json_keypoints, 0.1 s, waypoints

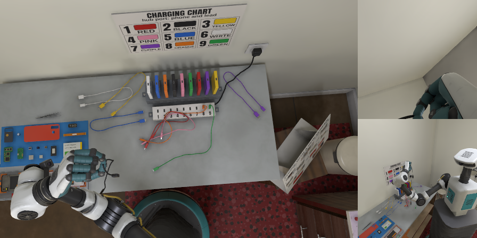R 351 -307 1440, -70 -68 -19, 33 -56 76, 0, tips 17 38 106, 20 47 107, 7 45 62, -10 43 56, -22 42 51. Base. Camera 214 -412 2091, 11 -12 -99, -77 -63 -1
{"arm": {"points": [435.4, -225.3, 1463.5, 347.5, -301.6, 1432.6, 354.1, -312.8, 1447.8], "thumb": [16.8, 38.0, 106.0], "index": [19.8, 47.4, 107.0], "middle": [6.7, 45.1, 62.3], "ring": [-10.5, 43.2, 55.6], "little": [-22.0, 42.2, 50.9]}, "base": [0.0, 0.0, 0.000]}

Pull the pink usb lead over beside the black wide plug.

{"arm": {"points": [434.8, -225.3, 1462.7, 347.1, -301.7, 1431.4, 354.2, -313.5, 1447.4], "thumb": [17.9, 43.2, 103.8], "index": [21.0, 42.3, 103.8], "middle": [6.7, 44.2, 63.4], "ring": [-10.7, 42.9, 55.5], "little": [-21.3, 41.3, 51.2]}, "base": [0.0, 0.0, 0.001]}
